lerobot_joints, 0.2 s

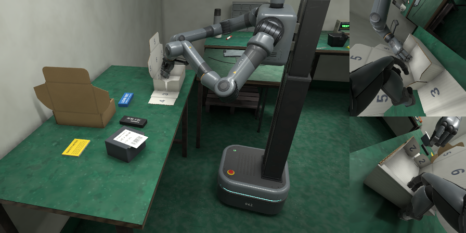R joints 54 42 -58 80 90 -54 -62, 644 -93 24, 25 -3 -97, -4 100 -5, 58, tips 17 9 124, 27 83 125, 6 84 125, -16 83 121. L joints 23 40 -24 115 54 -69 -39, 580 131 110, 37 7 -93, -25 97 -2, 21, tips 17 -21 108, 26 -72 109, 6 -44 74, -13 -40 66. Torso joints 643. Base. Camera 122 1356 662, 27 -80 -54, -95 -30 -2
{"right_j1.pos": 54.2, "right_j2.pos": 42.4, "right_j3.pos": -58.3, "right_j4.pos": 80.0, "right_j5.pos": 89.6, "right_j6.pos": -53.9, "right_j7.pos": -61.6, "right_grip.pos": 60, "right_thumb_x.pos": 16.8, "right_thumb_y.pos": 9.2, "right_thumb_z.pos": 123.7, "right_index_x.pos": 26.8, "right_index_y.pos": 83.0, "right_index_z.pos": 124.7, "right_middle_x.pos": 5.6, "right_middle_y.pos": 83.5, "right_middle_z.pos": 124.6, "right_ring_x.pos": -15.8, "right_ring_y.pos": 83.3, "right_ring_z.pos": 121.0, "left_j1.pos": 22.8, "left_j2.pos": 40.2, "left_j3.pos": -24.4, "left_j4.pos": 115.1, "left_j5.pos": 54.3, "left_j6.pos": -68.5, "left_j7.pos": -38.7, "left_grip.pos": 22, "left_thumb_x.pos": 17.2, "left_thumb_y.pos": -20.6, "left_thumb_z.pos": 107.9, "left_index_x.pos": 26.3, "left_index_y.pos": -72.2, "left_index_z.pos": 109.3, "left_middle_x.pos": 5.6, "left_middle_y.pos": -44.0, "left_middle_z.pos": 74.4, "left_ring_x.pos": -13.1, "left_ring_y.pos": -40.1, "left_ring_z.pos": 66.3, "t1.pos": 643.0, "forward.pos": 0.0, "left.pos": 0.0, "turn_left.pos": 0.0}

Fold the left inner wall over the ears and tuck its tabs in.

{"right_j1.pos": 54.0, "right_j2.pos": 41.6, "right_j3.pos": -58.8, "right_j4.pos": 78.5, "right_j5.pos": 89.4, "right_j6.pos": -53.8, "right_j7.pos": -62.3, "right_grip.pos": 59, "right_thumb_x.pos": 16.9, "right_thumb_y.pos": 10.2, "right_thumb_z.pos": 123.8, "right_index_x.pos": 26.7, "right_index_y.pos": 83.0, "right_index_z.pos": 124.8, "right_middle_x.pos": 5.6, "right_middle_y.pos": 83.7, "right_middle_z.pos": 124.6, "right_ring_x.pos": -15.8, "right_ring_y.pos": 83.4, "right_ring_z.pos": 121.1, "left_j1.pos": 19.5, "left_j2.pos": 43.7, "left_j3.pos": -16.0, "left_j4.pos": 112.9, "left_j5.pos": 65.9, "left_j6.pos": -70.5, "left_j7.pos": -44.2, "left_grip.pos": 30, "left_thumb_x.pos": 17.3, "left_thumb_y.pos": -15.3, "left_thumb_z.pos": 107.7, "left_index_x.pos": 26.8, "left_index_y.pos": -77.7, "left_index_z.pos": 108.9, "left_middle_x.pos": 5.6, "left_middle_y.pos": -44.2, "left_middle_z.pos": 74.4, "left_ring_x.pos": -13.3, "left_ring_y.pos": -40.0, "left_ring_z.pos": 66.3, "t1.pos": 642.0, "forward.pos": 0.0, "left.pos": 0.0, "turn_left.pos": 0.0}
